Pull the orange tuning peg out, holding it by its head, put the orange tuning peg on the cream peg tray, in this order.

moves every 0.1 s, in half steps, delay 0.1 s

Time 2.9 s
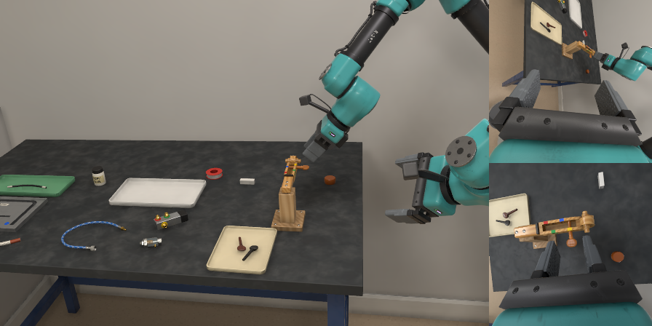C525 R533651569437577511517500599033 L564625468438542567533436570094

R494538502
R492538502500502500500
R490528500500502500500
R492520500500502500500
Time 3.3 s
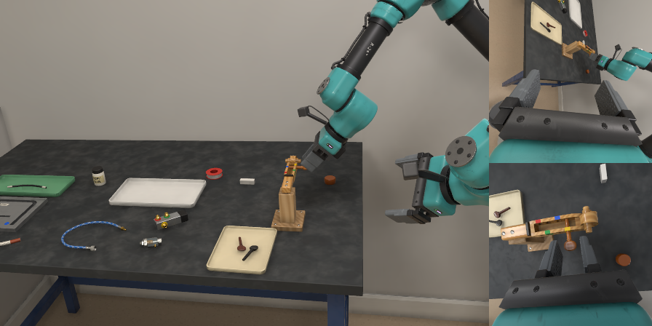C525 R531658569437577512518500598033 L564625468438542567532436570094

R492514502
hold
hold
R500500500500500500468
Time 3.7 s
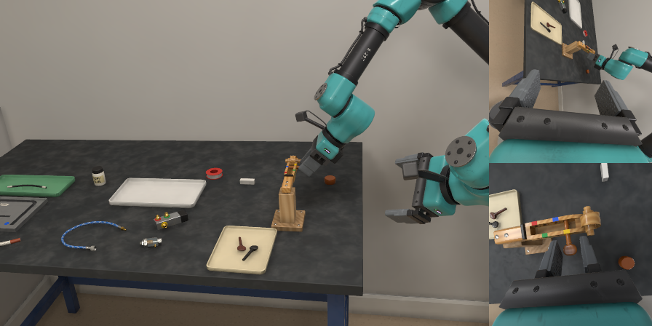C525 R530660569437577512519500598033 L564625468438542567533436570094

hold
hold
hold
hold
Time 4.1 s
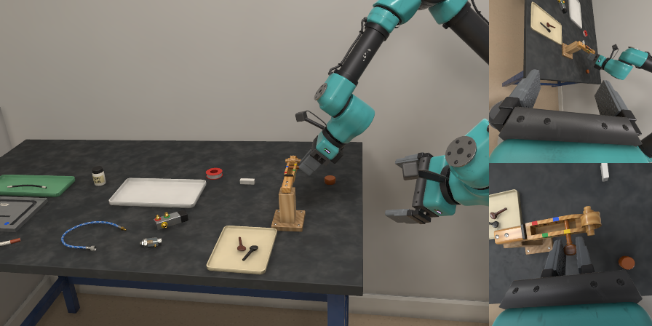C525 R530660569437577512519500598020 L564625468438542567533436570094

hold
R504500500
R508500500
R514500498
R522500496
R528500495
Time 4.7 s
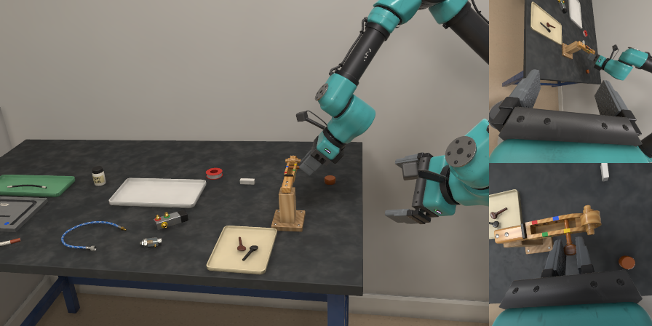C525 R531660569436576512519500598020 L564625468438542567533436570094

R526498495
R526500495
R526500495
R522500496
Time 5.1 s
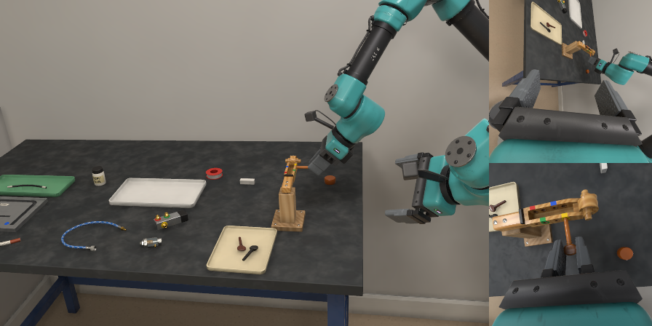C525 R537660568437576512519500598020 L564625468438542567533436570094

R516500496
R510502498
hold
R500500500
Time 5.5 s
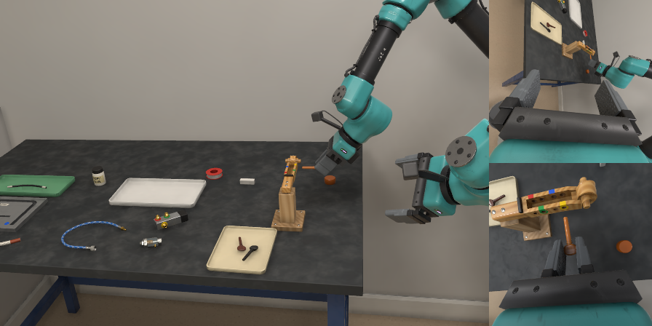C525 R541660567437576512519500598020 L564625468438542567533436570094

hold
R500498498
R500490490
R500480476500498498500
R499468456500494496500
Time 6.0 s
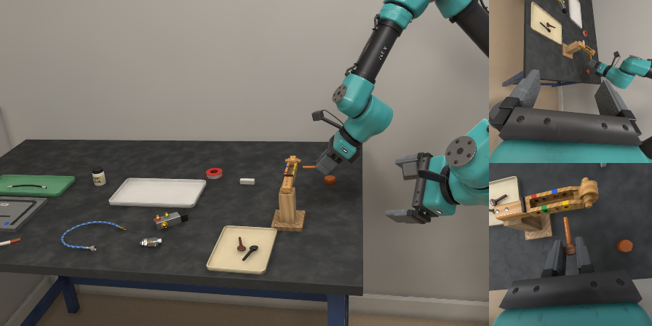C525 R541658565437577512518500598020 L564625468438542567533436570094

R495458438500492496500
R488456424500490496500
R478458414500486496500
R464468409500484494500
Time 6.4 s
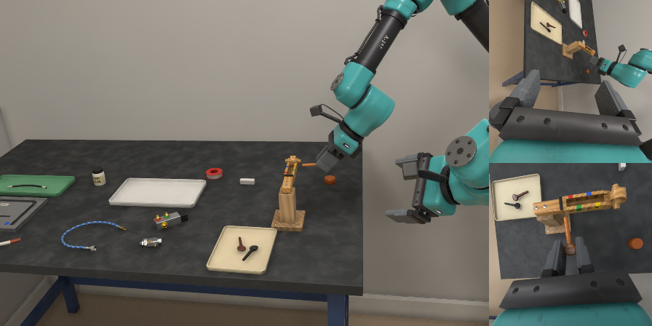C525 R538649549439579508511499599020 L564625468438542567532437570094

R452478409500484494500
R442494417500484494500
R434504423498484494500
R427516429498484494500
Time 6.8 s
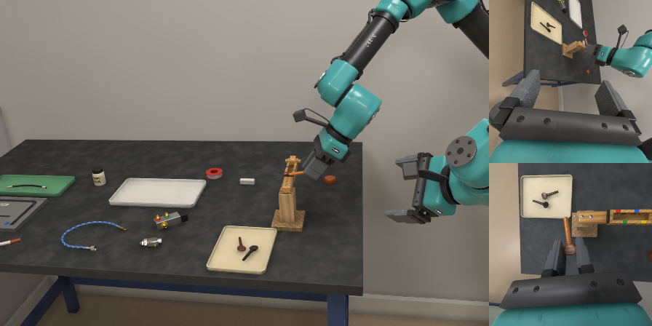C525 R526646530443582501499498600020 L564625468438542567532437570094

R423526434500484496500
R421536442500484496500
R419542448500484494500
R419550454500484494500
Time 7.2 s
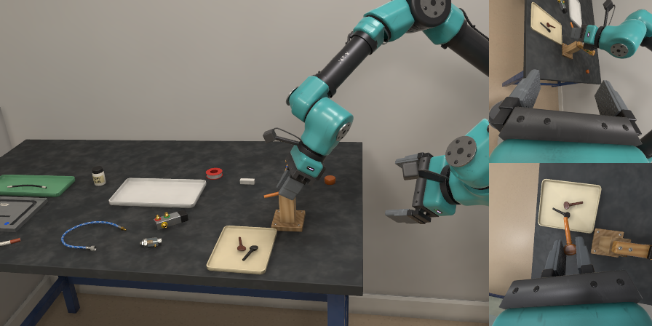C525 R509653517448585495487498599020 L564625468438542567532437570094

R419554458500484494500
R421560464500486496500
R425564470500486496500
R432564477500488496500
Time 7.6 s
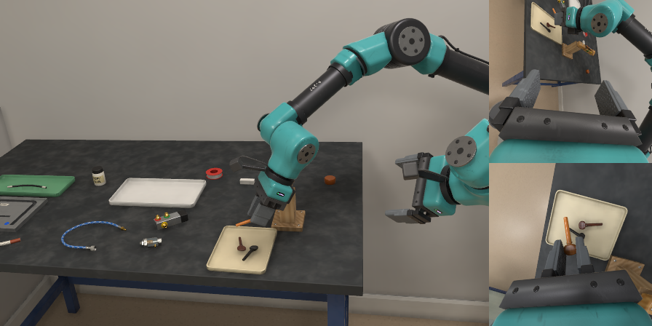C525 R492665508453588489475499597020 L564625468438542567532437570094

R440562483500490498500
R452558489500492498500
R466550495500494498500
R478538500500496500500
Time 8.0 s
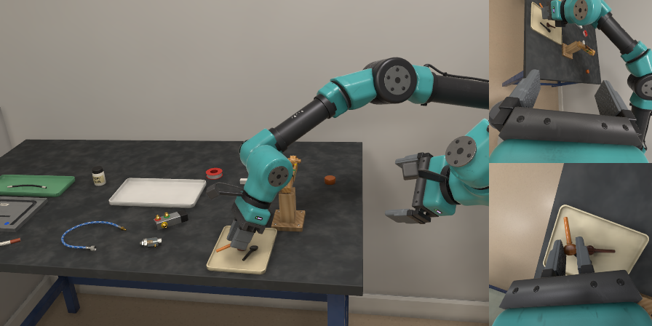C525 R482677505456589486469500595020 L564625468438542567532437570094

R488528502500498500500
R494512502
hold
hold
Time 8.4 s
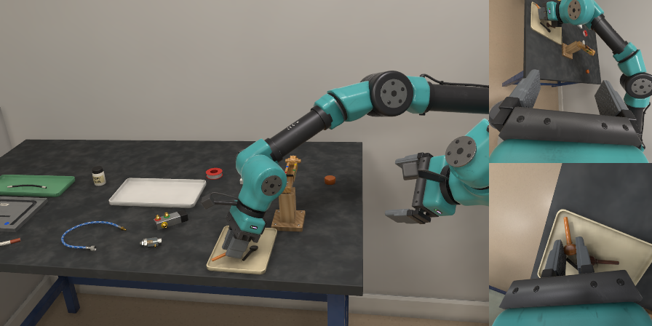C525 R480680505456589485468500595020 L564625468438542567533436570094

hold
R500504500
R500508500
R500512500
R500512500
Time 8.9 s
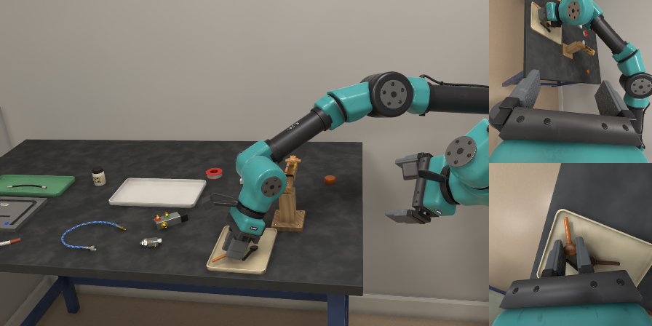C525 R480682505456589486468500595020 L564625468438542567533436570094

R500510500
R500510500
R500510500
R500500500
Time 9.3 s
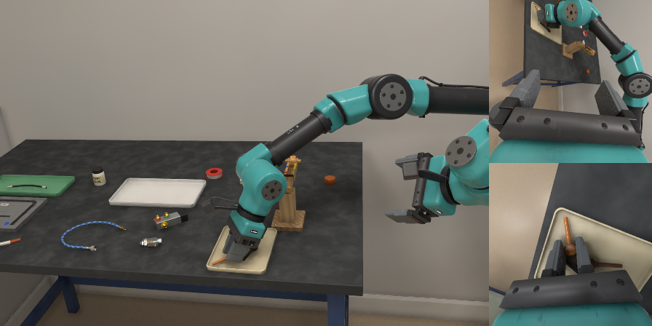C525 R480683505456589486468500595020 L564625468438542567533436570094

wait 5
R500500500500500500511
R500498500
hold
R500498500
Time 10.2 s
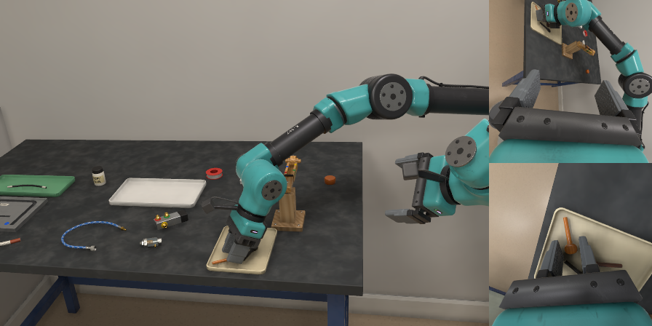C525 R480683505456589486468500595031 L564625468438542567533436570094

R500496500
R500484500498500502500
R504468500498500504534
R512444504498500508500
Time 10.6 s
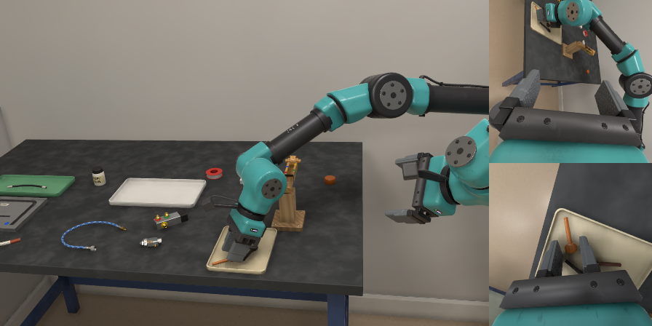C525 R480681505455588485468500595031 L564625468438542567533436570094

R522426508496498512540
R532428513496498512540
R538442513496500510540
R534460511496500506535
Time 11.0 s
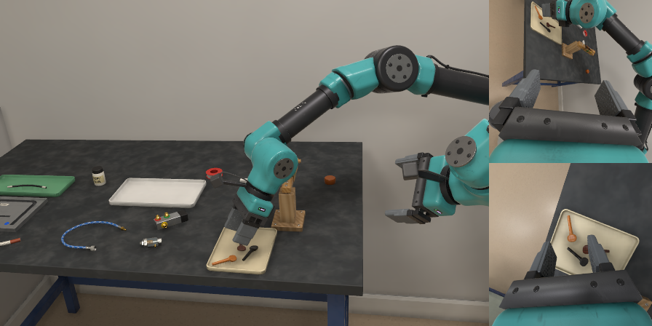C525 R486666507448584482468500595064 L564625468438542567533436570094

R524476508498500504500
R512490502
hold
R500502500
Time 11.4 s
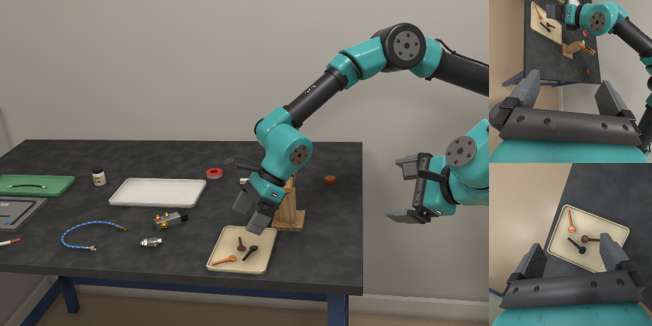C525 R490662508446582481468500595094 L564625468438542567533436570094

hold
hold
hold
hold
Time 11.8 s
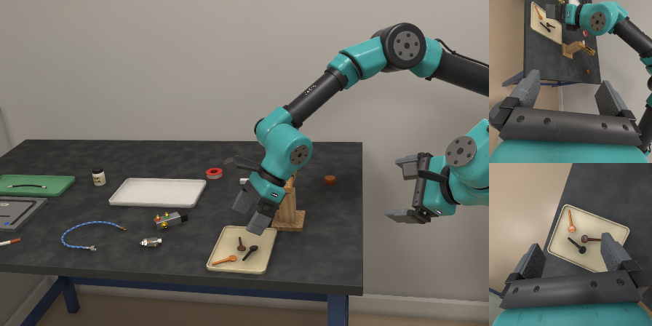C525 R490662509446582481468500595094 L564625468438542567533436570094

hold
hold
hold
hold
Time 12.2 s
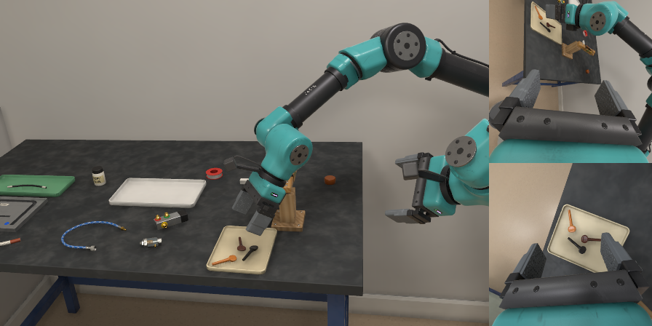C525 R490662509446582481468500595094 L564625468438542567533436570094

done
